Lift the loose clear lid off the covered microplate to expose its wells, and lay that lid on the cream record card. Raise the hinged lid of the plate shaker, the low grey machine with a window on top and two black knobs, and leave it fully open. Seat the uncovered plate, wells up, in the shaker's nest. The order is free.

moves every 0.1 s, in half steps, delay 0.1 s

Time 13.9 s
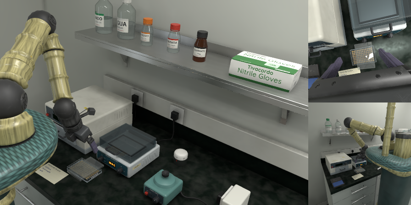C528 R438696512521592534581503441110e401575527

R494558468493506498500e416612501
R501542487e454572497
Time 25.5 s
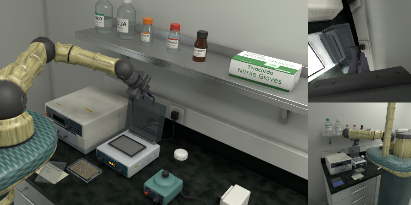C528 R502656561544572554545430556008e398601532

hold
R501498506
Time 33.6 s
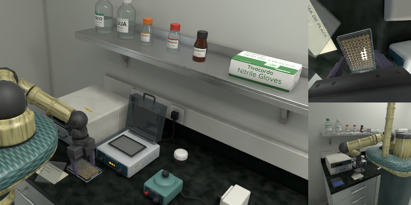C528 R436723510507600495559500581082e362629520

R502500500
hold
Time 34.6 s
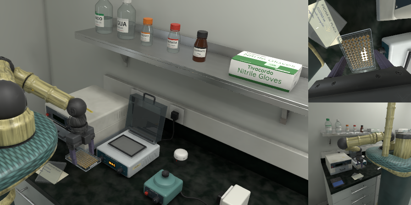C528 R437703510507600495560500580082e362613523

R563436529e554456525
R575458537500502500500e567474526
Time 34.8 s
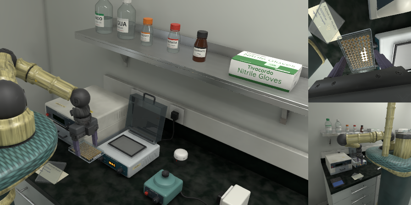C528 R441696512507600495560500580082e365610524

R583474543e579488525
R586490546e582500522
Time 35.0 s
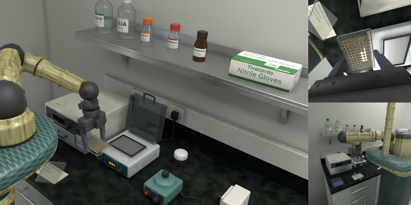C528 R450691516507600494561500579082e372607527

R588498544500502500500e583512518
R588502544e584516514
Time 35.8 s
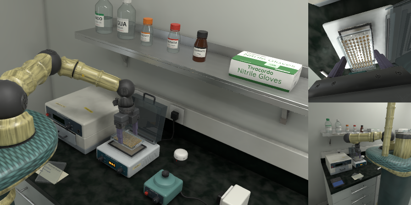C528 R481696532506600494562501579082e403613532

R498506499
hold
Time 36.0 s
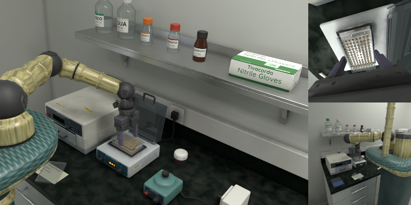C528 R481698532506600494562501579082e403614532

R501500498
hold
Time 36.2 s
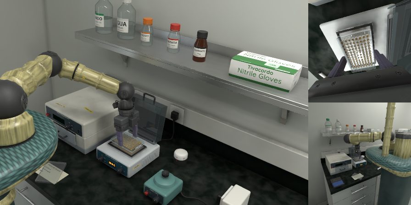C528 R481698532507600494562501579082e403614532

hold
hold
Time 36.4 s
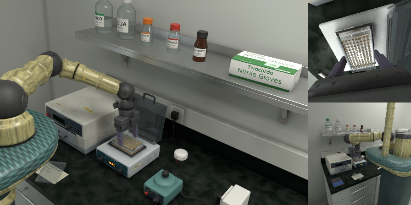C528 R481699532506600494562501579082e403614531

hold
R502500501500502500500
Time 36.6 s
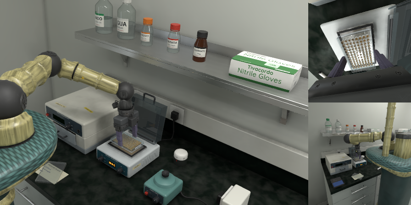C528 R480698532507600494562500579082e403614531

R502498500
R500500500
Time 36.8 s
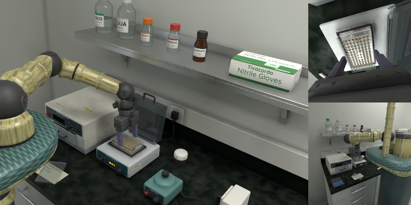C528 R481699532507600494562501578082e403614531

R499504502
R499508504
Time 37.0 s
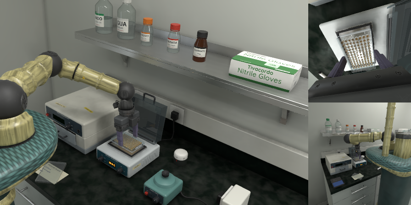C528 R481698532507600494562500578082e403614531

R499508502
R498510500
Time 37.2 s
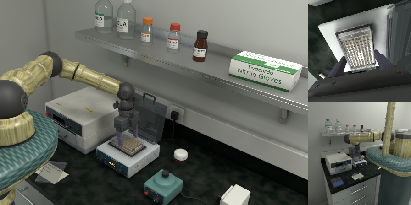C528 R481700533507600494562500578082e403615531

R498510500
R500510500
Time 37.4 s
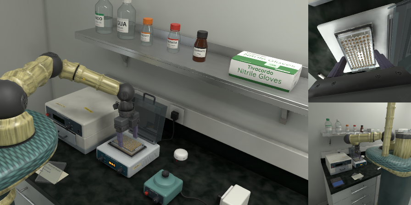C528 R481701533507600494562500578082e403615531

R500508500e498512499
R497508497
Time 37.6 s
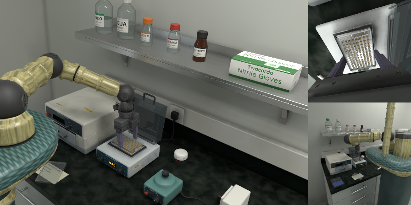C528 R481702533507600494562500578082e403616531

R497508497
R500506502
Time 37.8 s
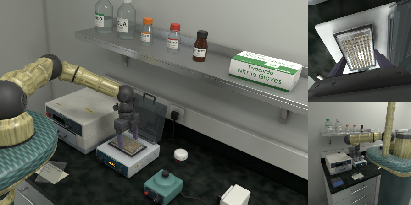C528 R481702532507600495562499578082e403617531

R500500502500502500500
hold
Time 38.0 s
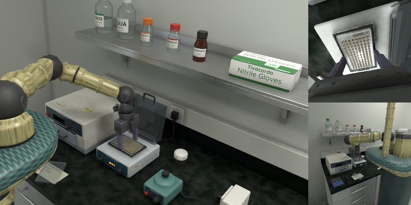C528 R481703533507600494562500578082e403618531

hold
hold
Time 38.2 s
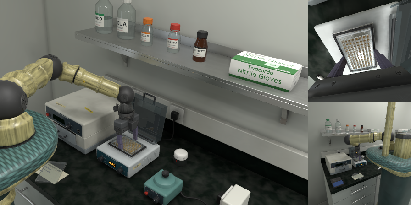C528 R481703533507600494563500578082e403618531

R500500500
R500500500500500500518
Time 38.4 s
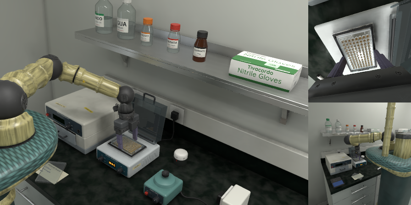C528 R481703533507600494563500578082e403618531

hold
hold
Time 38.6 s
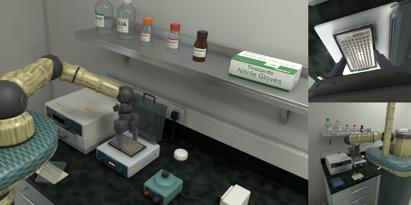C528 R481703533507600494563500578085e403618531

R500498498
R501494498
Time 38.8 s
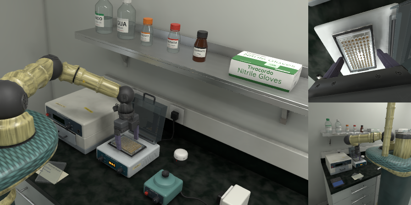C528 R480703533507600494562500578100e403618531

R504478499
R501454498502500500500
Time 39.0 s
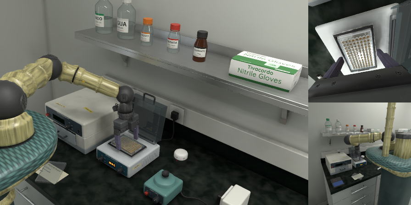C528 R480702533507600494563500578100e403616531

R494426493509500496500e476450504
R485408483518498491500e459440502
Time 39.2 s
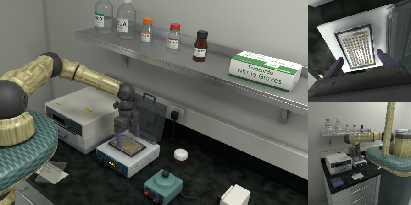C528 R481698533507600495563500578100e403614532

R471412466526498487500e442434498
R456426449529498484500e438440493
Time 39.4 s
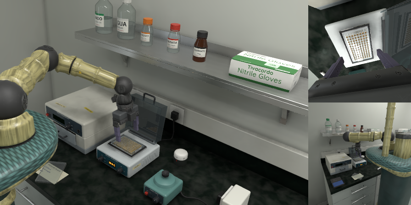C528 R479688531510599502562493578100e398607532

R447446437529496484500e440458491
R446462435528496487500e450480492
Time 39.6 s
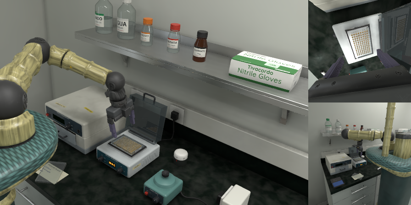C528 R475680526516598513561480577100e391600531

R458476447520498491500
R472486464511500495500
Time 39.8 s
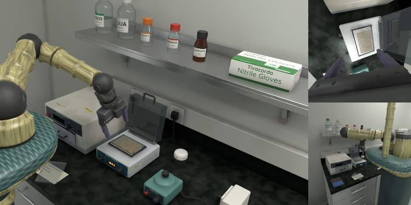C528 R469675519521595524558468575100e386598530

R485494481504500499500
R496498491
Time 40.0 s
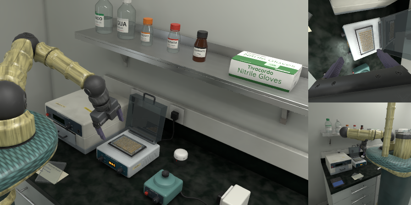C528 R465674515523593529557463573100e384597530

R500500498500500500500
hold
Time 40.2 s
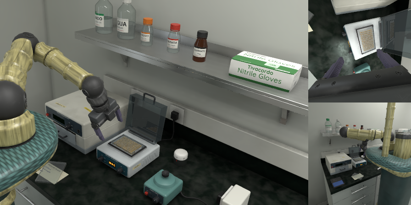C528 R465673513523593529557463573100e384597530

R499502502
R498500500
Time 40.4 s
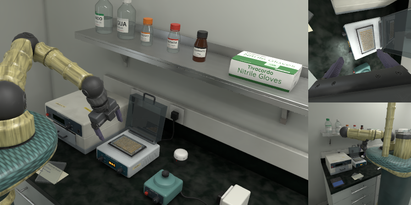C528 R465674514523593529557463573100e384597530

hold
hold
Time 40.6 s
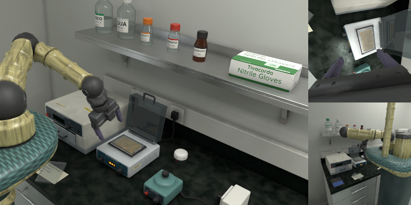C528 R465674514523593529557463573100e384597530

hold
hold
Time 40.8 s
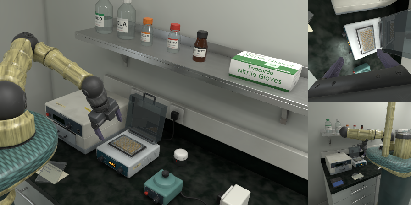C528 R465674514523593529557463573100e384597530

hold
hold
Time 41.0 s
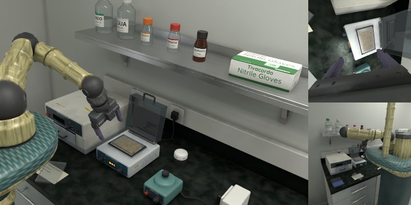C528 R465674514523593529557463573100e384597530

hold
hold
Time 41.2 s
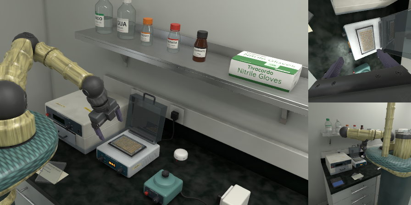C528 R465674514523593529557463573100e384597530

hold
hold
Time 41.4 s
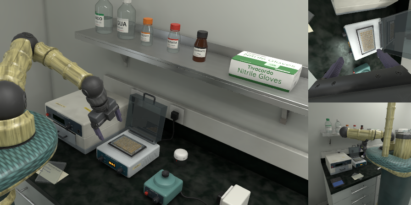C528 R464674514523593529557463573100e383597530

hold
hold
